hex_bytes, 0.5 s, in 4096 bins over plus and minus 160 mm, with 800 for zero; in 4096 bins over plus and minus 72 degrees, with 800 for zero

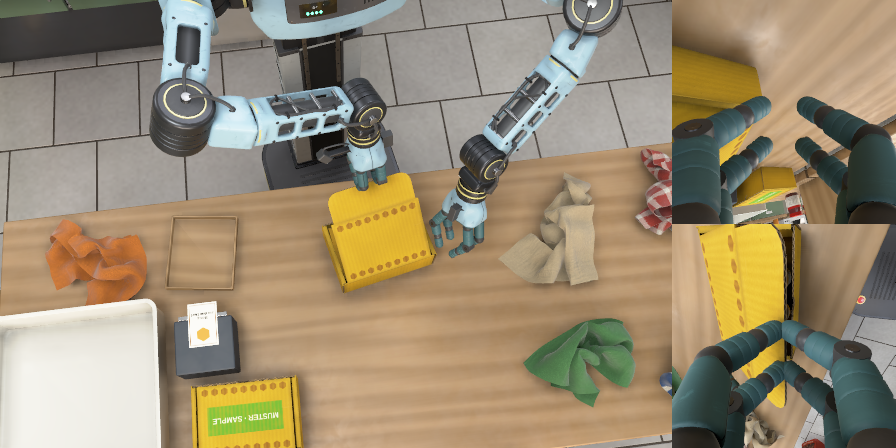R 42 1204 512, 7 97 -21, -31 22 92, 0, tips 18 -7 131, 19 4 131, -19 4 131, -19 -4 131. L 216 1292 407, -16 88 -45, 69 -23 -68, 18, tips 19 17 131, 19 -17 131, -19 -17 131, -19 17 131. Base. Camera 1411, -2 94 33, 100 2 0

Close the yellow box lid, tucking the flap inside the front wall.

8057FF801800800800FED8007E780580082E8118008408128007B48153B77ACB0B9078B09C6D5E800800800800800800800800800800800800800800800
